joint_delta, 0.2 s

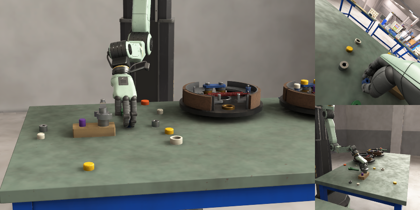R joints 7 7 93 12 -65 -20, 624 -8 842, 0 0 -100, 98 19 0, 12, tips 19 40 148, 31 70 150, 8 71 150, -13 49 76. Torso joints 734. Base. Camera 2291 193 1349, -96 -6 -26, -6 100 0

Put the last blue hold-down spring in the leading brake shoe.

R500500506499494501488t501509498i499494498m500495498r500500497 B500500500
